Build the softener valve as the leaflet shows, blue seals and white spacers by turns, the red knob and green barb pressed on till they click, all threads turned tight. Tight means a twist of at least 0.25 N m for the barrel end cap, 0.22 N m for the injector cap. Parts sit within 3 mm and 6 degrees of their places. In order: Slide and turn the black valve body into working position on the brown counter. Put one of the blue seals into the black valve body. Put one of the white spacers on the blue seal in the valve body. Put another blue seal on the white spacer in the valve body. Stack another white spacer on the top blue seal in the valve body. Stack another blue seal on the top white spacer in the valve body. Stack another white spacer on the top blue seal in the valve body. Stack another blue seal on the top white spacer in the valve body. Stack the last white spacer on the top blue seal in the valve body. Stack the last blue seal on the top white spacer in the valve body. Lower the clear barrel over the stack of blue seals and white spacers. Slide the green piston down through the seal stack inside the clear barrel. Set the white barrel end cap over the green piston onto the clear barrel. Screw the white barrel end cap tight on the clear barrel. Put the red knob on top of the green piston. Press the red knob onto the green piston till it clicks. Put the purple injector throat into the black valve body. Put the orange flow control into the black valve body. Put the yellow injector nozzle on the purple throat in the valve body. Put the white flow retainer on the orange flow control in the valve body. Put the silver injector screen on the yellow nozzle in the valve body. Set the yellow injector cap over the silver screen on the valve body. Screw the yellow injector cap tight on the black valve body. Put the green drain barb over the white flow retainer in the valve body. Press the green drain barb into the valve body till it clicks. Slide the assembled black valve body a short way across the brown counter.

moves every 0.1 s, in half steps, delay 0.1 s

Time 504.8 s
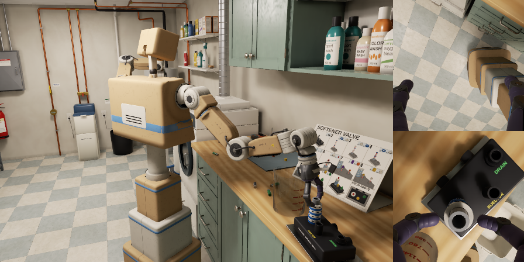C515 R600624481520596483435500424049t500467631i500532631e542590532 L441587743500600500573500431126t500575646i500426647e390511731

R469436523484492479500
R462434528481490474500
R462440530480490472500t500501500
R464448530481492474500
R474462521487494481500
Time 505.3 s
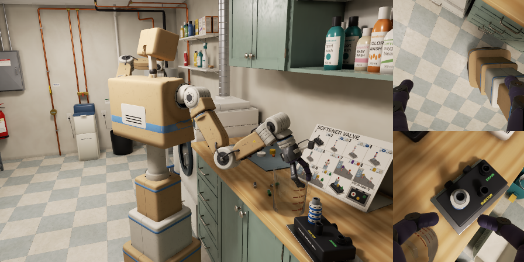C515 R592609488542586470441500419049t500467631i500532631e529600535 L441587743500600500573500431126t500575646i500426647e390511731

R483474513491496488500
R491486504
hold
hold
hold
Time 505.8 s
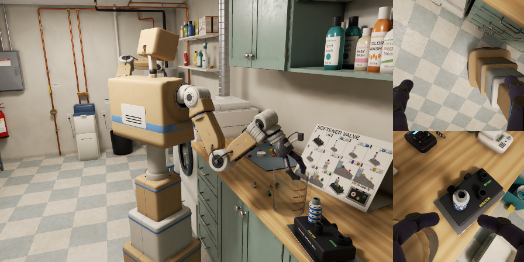C515 R590604491549580466443500418048t500467631i500532631e524604537 L441587743500600500573500431126t500575646i500426647e390511731

hold
hold
hold
R498498499
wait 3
B503502508
B508507521
R499496502 B514512535
B519517549
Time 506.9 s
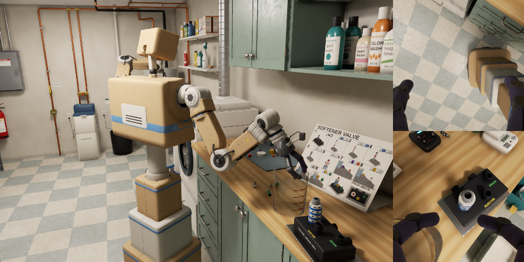C515 R593605495550581468445500416048t500467631i500532631e527604541 L437587744500600500575500433126t500575646i500426647e387511731

B523521560
B527525569
B528526573
B528527575
B527526572
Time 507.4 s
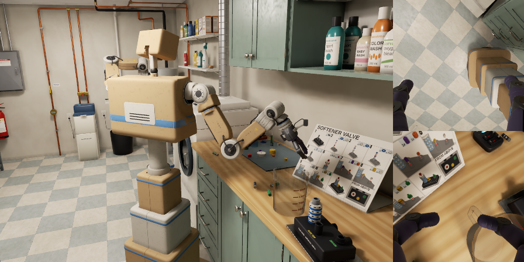C515 R615604550555581479465500406048t500467631i500532631e540604578 L407588757500600500588500452126t500575646i500426647e361511732

R497498495 B526524568
B523521561
B519517549
B514512536
B508507520
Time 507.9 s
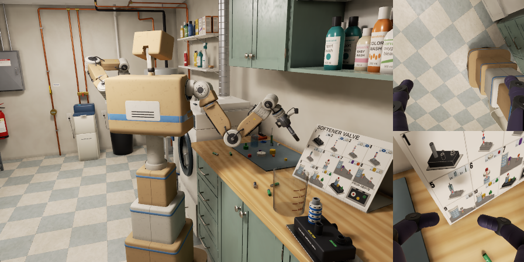C515 R624604608559580492488499401048t500467631i500532631e545604618 L374588762500600500596500473126t500575646i500426647e335511726

B504503509
B506501512
B512502525
B520504540
B527505553
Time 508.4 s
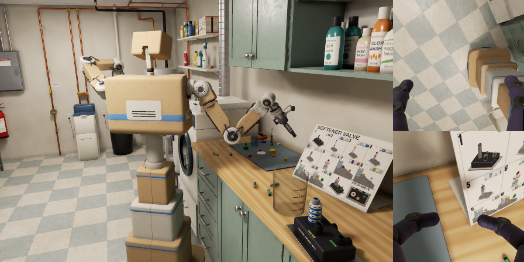C515 R626605625559581497495500400048t500467631i500532631e546604631 L366587760500600500598500480126t500575646i500426647e329511724

B531507562
B535508570
B537509574
B537508573
B535508571
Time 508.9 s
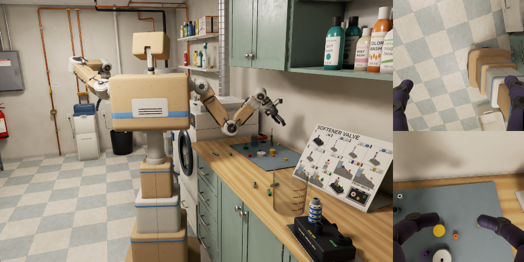C515 R626604688558581510518499402048t500467631i500532631e547604674 L341588759500600500600500504126t500575646i500426647e314511714

B533507566
B529507558
B523505545
B515503531
B508501517
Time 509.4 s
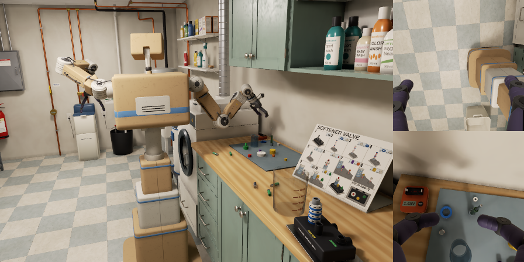C515 R612604745555580523540499408048t500467631i500532631e538604714 L319588752500600500597500526126t500575646i500426647e303511701

hold
hold
hold
hold
hold
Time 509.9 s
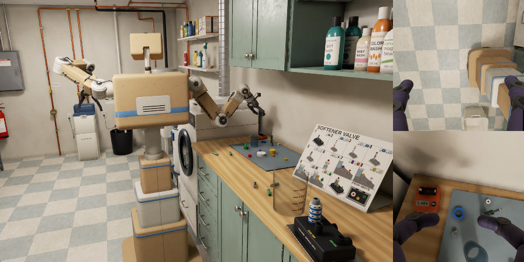C515 R610604752554581525543500409048t500467631i500532631e537604719 L317587750500600500596500529126t500575646i500426647e302511699

hold
hold
hold
hold
hold
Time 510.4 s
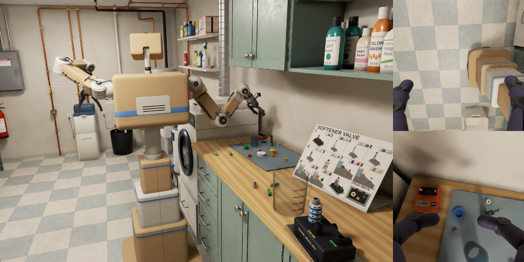C515 R610604752554580525542500409048t500467631i500532631e537604719 L317587750500600500596500528126t500575646i500426647e302511700

R502506499499496502500
R504516499496492507500
R509530502493488514500
R511542503490484519500
R512550505489480520500
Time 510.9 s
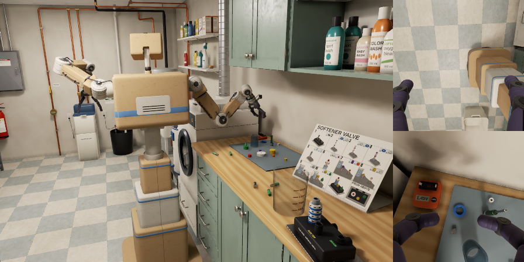C515 R611610753546585525548500413048t500467631i500532631e537603722 L316587750500600500596500528126t500575646i500426647e302511700

R512554505487478520500
R514554505487480520500
R514556505485480521500
R513558503484478519500
R513562501484478519500
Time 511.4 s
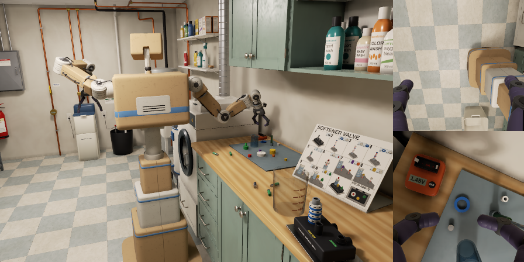C515 R614625755524595520564500424048t500467631i500532631e541599729 L317587750500600500596500528126t500575646i500426647e302511700

R514566498484480517500
R514564496485484514500
R509550494488488509500
R504534493493492506500
R501516496
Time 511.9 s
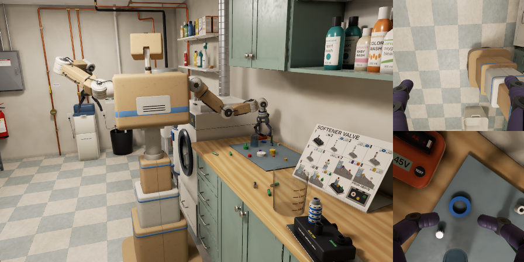C515 R617642754508599510576500434048t500467631i500532631e547592732 L317587750500600500596500528126t500575646i500426647e302511700

hold
hold
hold
R499506496
R499516496
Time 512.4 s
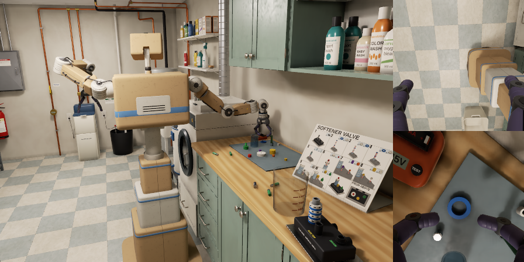C515 R618643754508599510576500435048t500467631i500532631e548591733 L317587750500600500596500528126t500575646i500426647e302511700

R497530497
R497540497
R499540496
R499530498
R499518498
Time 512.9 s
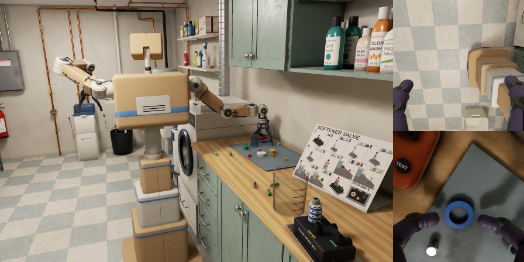C515 R617653754508599510576501435048t500467631i500532631e547592733 L317587750500600500596500528126t500575646i500426647e302511700

R498508499
R498502499
R499502498498500501500
Rt500499500
R499502496500500500500i500500501
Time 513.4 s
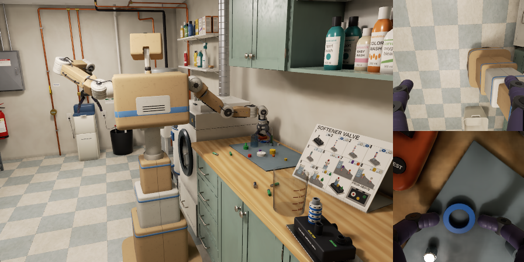C515 R617655754508599509576500435048t500467631i500532631e548591734 L316588750500600500596500528126t500575646i500426647e302511700

hold
Ri500501501
Rt500505500i500495500
hold
hold
R498500499t500507500i500495500
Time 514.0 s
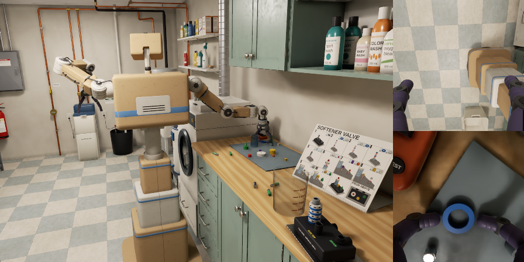C515 R618655754508599509576500435044t500470630i500530631e548591733 L317587750500600500596500528126t500575646i500426647e302511700

Ri500495500
Rt500502500i500498500
Rt500500499i500497499
Rt500501498i500494498
hold
R498494499t500502499
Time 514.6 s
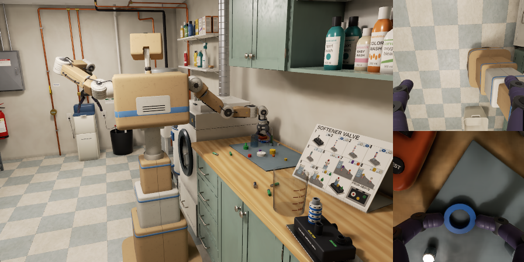C515 R618655754508599509576500435038t500473630i500529630e548591733 L317587750500600500596500528126t500575646i500426647e302511700

R498488499
R498478499
R496472499501500498500
R494466500505502497500i500497500
R492462502507504494500t500501500i500498500
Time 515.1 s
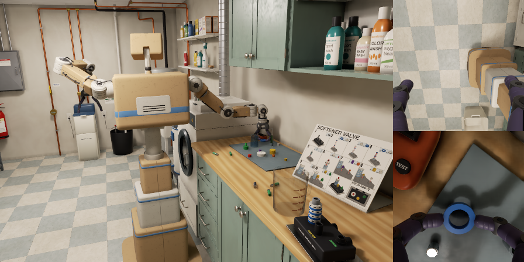C515 R617652754509599509576500435038t500473630i500527630e547592733 L317587750500600500596500528126t500575646i500426647e302511700

R490450501510506491500
R487436499513508488500i500497499
R484424496519512485500
R482416494522514480500
R481414490521516478500t500502499i500496499
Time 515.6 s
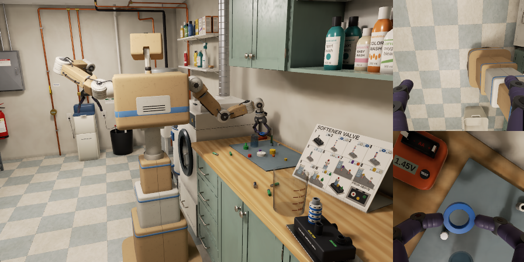C515 R615637755519596519571500430038t500473630i500528630e541599731 L317587750500600500596500528126t500575646i500426647e302511700

R480416489521518478500t500503499
R482416486523518476500i500495499
R484420486520516474500
R486420485518516475500
R486428485517516477500
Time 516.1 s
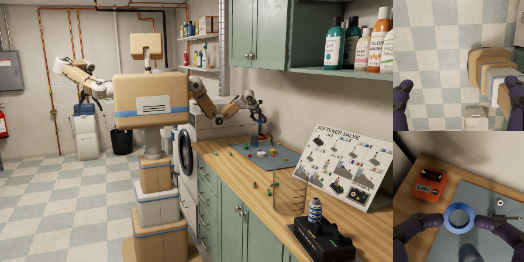C515 R611615753544584532560500420037t500473630i500527630e532605729 L317587750500600500596500528126t500575646i500426647e302511700

R491446488512512482500
R494464493508508490500
R497480497505504495500
hold
hold
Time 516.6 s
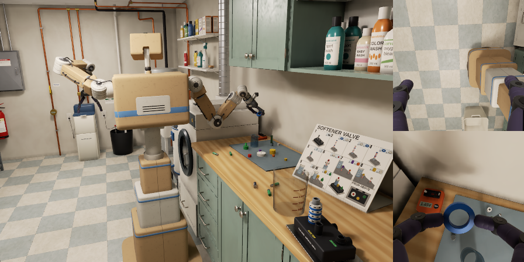C515 R609603751558573535552500414037t500473630i500527631e530607727 L316587750500600500596500528126t500575646i500426647e302511700

B500500499
B496499492
B489499480
R502498493 B482498465
B475497451
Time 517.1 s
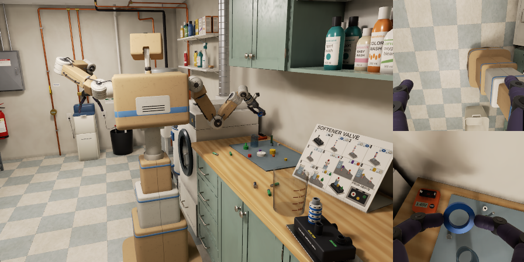C515 R611603745559573533549500413037t500473630i500527631e531607722 L319588752500600500597500526126t500575646i500426647e303511701

B469497440
B465497433
B462497427
B461496426
B462496427
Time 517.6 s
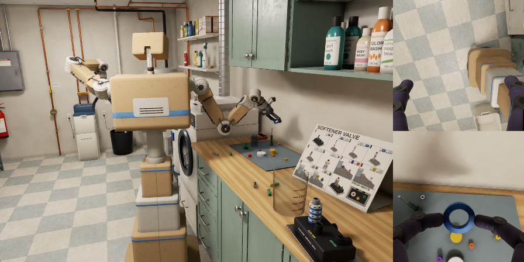C515 R624603687565573520529500404037t500473630i500527631e542607684 L341587758500600500600500504126t500575646i500426647e314511713

B465497432
B469498441
B475498452
B482498465
B490498480
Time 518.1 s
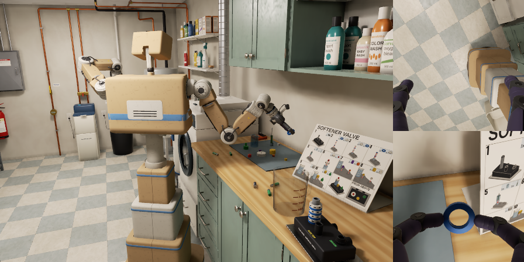C515 R624603625568573504506500400037t500473630i500527631e543607641 L365587761500600500598500481126t500575646i500426647e329511723

B495498490
B495496487
B490493475
B484488460
B479484448
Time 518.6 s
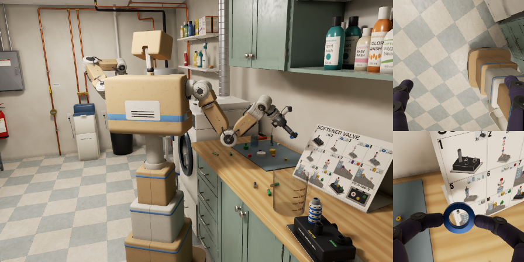C515 R622602608568573499499500400037t500473630i500527631e543607629 L374588762500600499596500473126t500575646i500426647e335511726

B474481437
B471480430
B469479426
B468479425
B469479427
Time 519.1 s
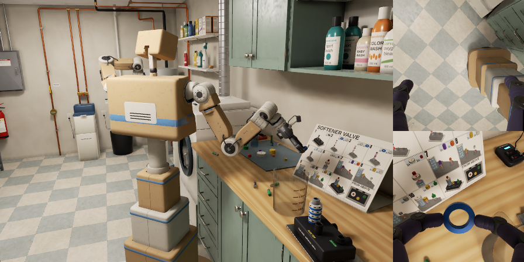C515 R613603550566573484476500403037t500473630i500527631e540607589 L406587756500600500588500452126t500575646i500426647e360511731

B473481434
B478484445
B482487456
B487490469
B494495485
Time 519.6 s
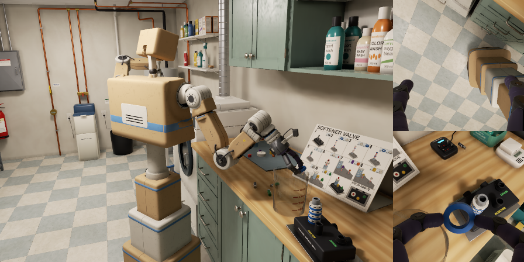C515 R591603498561573470455500411037t500473630i500527631e529607552 L436587745500600500575500434126t500575646i500426647e385511731

hold
hold
hold
hold
hold
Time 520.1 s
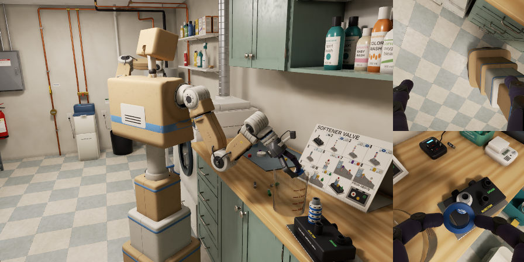C515 R588603493560573468453500412037t500473630i500527631e527607548 L439588744500600500573500432126t500575646i500426647e388511731

hold
hold
hold
hold
hold
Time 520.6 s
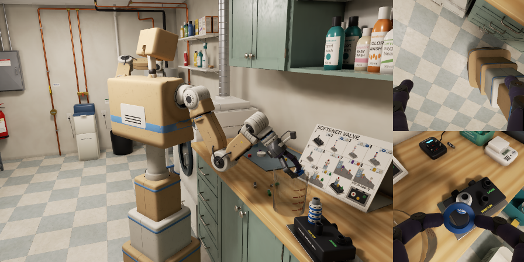C515 R588603492560573468453500412037t500473630i500527631e527607548 L439587744500600500573500432126t500575646i500426647e388511731

R501500496503502503500
R506506492504504509500
R515512486508506514500
R520518480511508520500
R523520477514510523500
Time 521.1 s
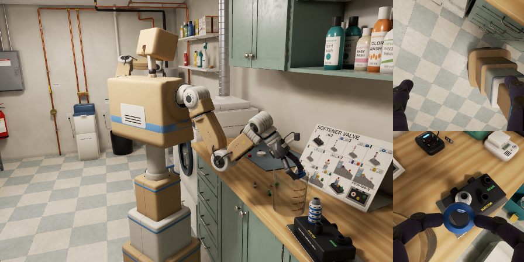C515 R590605491554578469450500413037t500473630i500527631e527605544 L439587744500600500573500432126t500575646i500426647e388511731

R523520477517510525500
R523520477517510525500
R523520477517510525500
R520520480519510524500
R518520483519510524500
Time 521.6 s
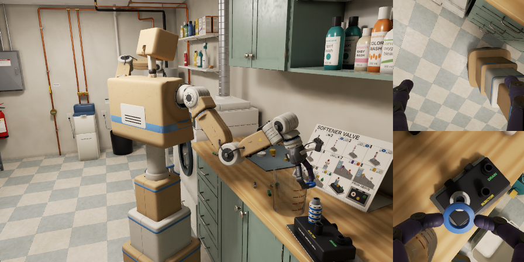C515 R596611485532592477442500418037t500473630i500527631e535594533 L439587744500600500573500432126t500575646i500426647e388511731

R516520483518510522500
R513520486516510521500t500503500i500495498
R508518490512506515500
R502512493508504508500
R498506499503502503500
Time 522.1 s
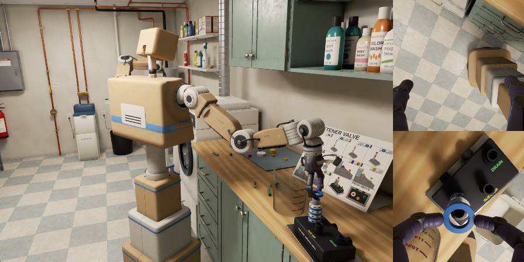C515 R600618481511599491436500423037t500473631i500527630e546580528 L439587744500600500573500432126t500575646i500426647e388511731

Rt500502499i500497499
hold
hold
hold
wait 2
R496500501
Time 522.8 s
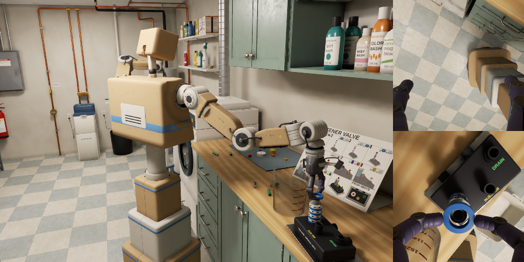C515 R600619481509599492435500424038t500473631i500527630e547579528 L439587744500600500573500432126t500575646i500426647e388511731

R496502501
R496506501
R496510501
R496512501
R498512501
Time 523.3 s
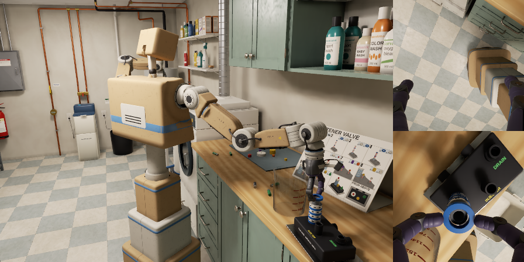C515 R600621481509599492435500424038t500473631i500527630e547580529 L439587744500600500573500432126t500575646i500426647e388511731

R498514501
R496512499
R496508499
R498504499
hold
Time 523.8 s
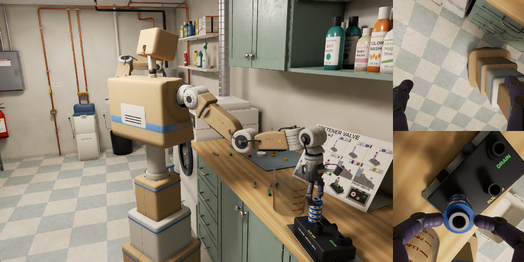C515 R600625481509599492435500424038t500473631i500527630e547581530 L439587744500600500573500432126t500575646i500426647e388511731

R496498501
hold
hold
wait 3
R496496501
hold
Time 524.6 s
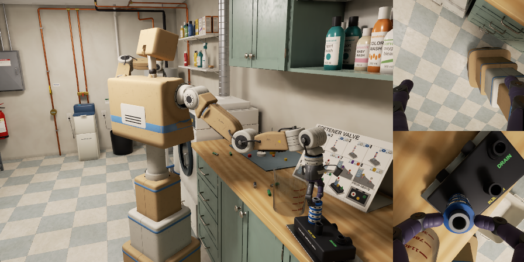C515 R600626481509599492435500424038t500473630i500527630e546581530 L439587744500600500573500432126t500575646i500426647e388511731

hold
hold
Rt500500501i500499501
Rt500491509i500509510
Rt500476516i500527517
Rt500461514i500536515
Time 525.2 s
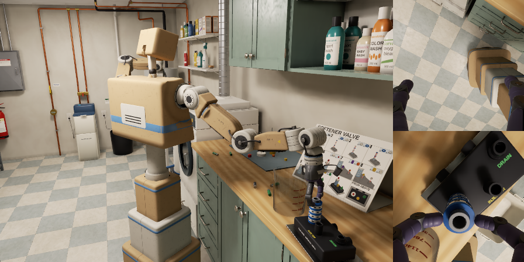C515 R600625482509599492435500424042t500471633i500529633e546581530 L439587744500600500573500432126t500575646i500426647e388511731

Rt500467507i500532507
Rt500477500
Rt500489499i500511499
Rt500494499i500507499
hold
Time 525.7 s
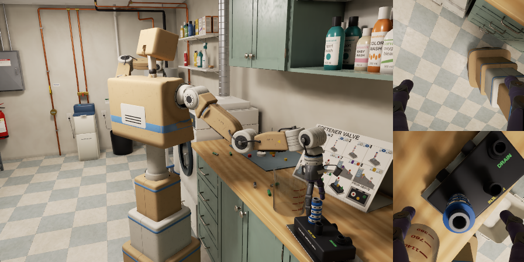C515 R600626482509599492435500424125t500428647i500570647e546581530 L439587744500600500573500432126t500575646i500426647e388511731

Ri500501500
R496490501499500498500t500512500i500488500
R492480502497500495500
R489468507491500490500t500511500i500489500
R483458513487500483500t500507499i500490499
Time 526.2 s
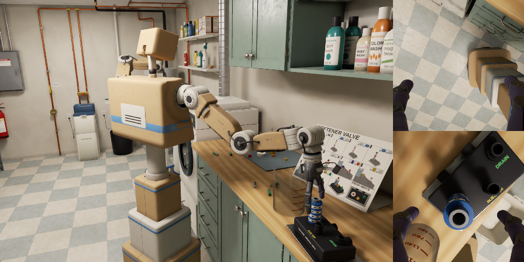C515 R600623482512599490435500424110t500436646i500563647e545583530 L439587744500600500573500432126t500575646i500426647e388511731

R479450516482500480500t500506500i500489500
R477452516482500478500t500506500i500489500
R476452519482500478500t500506500i500488500
R474454519482500478500t500507500i500488500
R474454519482500478500t500507500i500496500
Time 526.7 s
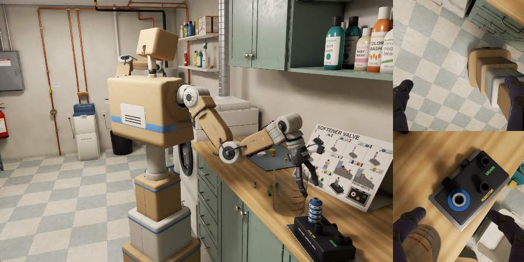C515 R595611486531592474435500424085t500446646i500548647e534594531 L439587744500600500573500432126t500575646i500426647e388511731

R474454519482500478500t500508500i500495500
R478460518485500481500t500508500
R483472513490500486500t500501500i500499500
R489482507494500493500t500499500i500493499
Rt500501500i500499500
